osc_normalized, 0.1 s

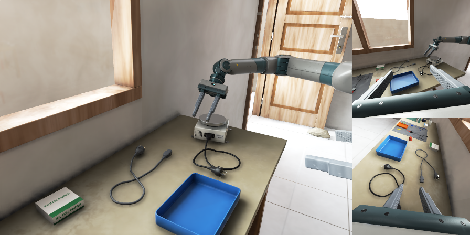R 607 -534 156, 51 45 -73, 75 -65 12, 55. L 557 82 320, 39 -89 -25, -90 -43 12, 128. Camera 980 454 563, -24 -90 -37, -97 24 3

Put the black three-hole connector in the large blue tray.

[-0.021, -0.001, -0.035, -0.077, 0.077, 0.025, 0.14, 0.000, 0.000, 0.000, 0.000, 0.000, 0.000, -1.00]
